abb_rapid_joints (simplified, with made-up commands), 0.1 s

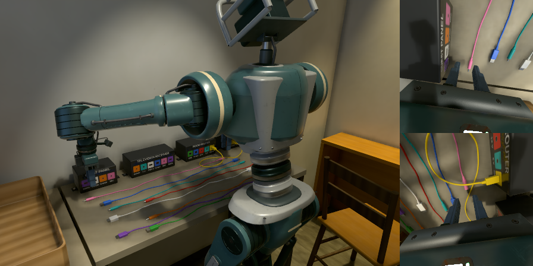R joints 92 44 -119 103 -96 63 -28, 434 -214 70, 0 0 -100, 100 -4 0, 30. L joints 79 66 -102 85 -93 68 -72, 459 431 71, 0 1 -100, -100 4 0, 30. Torso joints 447. Base. Camera -541 634 609, 77 -54 -34, -57 -82 1
T_ROB_R: MoveAbsJ [91.5,44.4,-119.0,103.1,-95.6,62.7,-28.2], v10, fine, tool0;
T_ROB_R: g_MoveTo 29.8;
T_ROB_L: MoveAbsJ [79.3,66.2,-101.7,84.9,-93.0,68.4,-72.5], v10, fine, tool0;
T_ROB_L: g_MoveTo 29.8;
Set_torso [446.7];
Set_base [0.0,0.0,0.0];

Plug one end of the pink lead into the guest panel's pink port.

Set_base [0.0,0.2,0.0];
